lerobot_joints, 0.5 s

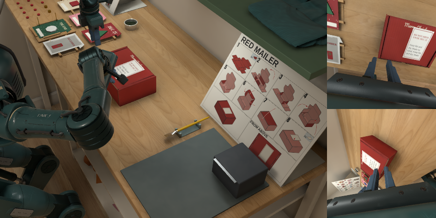R joints 126 57 -114 131 -92 50 -48, 424 -117 151, 45 42 -78, -65 -45 -62, 16. L joints 121 28 -109 94 -65 84 -122, 467 105 160, 4 0 -100, -4 -100 0, 28. Torso joints 266. Base. Camera 16 -1075 965, 39 61 -68, 84 -54 0
{"right_j1.pos": 126.0, "right_j2.pos": 56.7, "right_j3.pos": -113.9, "right_j4.pos": 131.0, "right_j5.pos": -92.0, "right_j6.pos": 49.6, "right_j7.pos": -48.3, "right_grip.pos": 15, "left_j1.pos": 121.3, "left_j2.pos": 27.8, "left_j3.pos": -108.9, "left_j4.pos": 94.0, "left_j5.pos": -64.8, "left_j6.pos": 84.4, "left_j7.pos": -121.6, "left_grip.pos": 26, "t1.pos": 265.9, "forward.pos": 0.0, "left.pos": 0.0, "turn_left.pos": 0.0}

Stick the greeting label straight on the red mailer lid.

{"right_j1.pos": 128.9, "right_j2.pos": 61.4, "right_j3.pos": -111.0, "right_j4.pos": 118.2, "right_j5.pos": -74.1, "right_j6.pos": 64.3, "right_j7.pos": -85.8, "right_grip.pos": 76, "left_j1.pos": 126.1, "left_j2.pos": 40.6, "left_j3.pos": -110.3, "left_j4.pos": 97.9, "left_j5.pos": -67.1, "left_j6.pos": 87.7, "left_j7.pos": -129.6, "left_grip.pos": 82, "t1.pos": 265.4, "forward.pos": 0.0, "left.pos": -0.1, "turn_left.pos": 0.0}
